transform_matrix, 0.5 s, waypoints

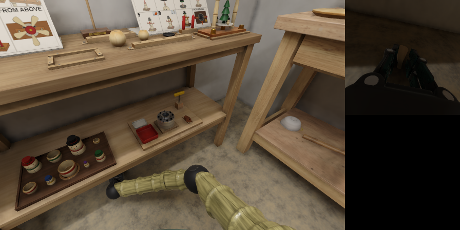R 708 371 36, 86 23 -45, 26 -97 0, 28. Base. Head 0 40. Camera 135 0 996, 76 0 -64, 0 -100 0
matrix: 0.435 0.260 0.862 0.708 0.120 -0.966 0.230 0.371 0.893 0.004 -0.451 0.036; gripper: 0.028
base: 0.000 0.000 0.000
head: 0.002 0.700

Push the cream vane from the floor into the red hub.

matrix: 0.436 0.251 0.864 0.708 0.116 -0.968 0.222 0.371 0.893 0.004 -0.451 0.030
base: 0.000 0.000 0.001
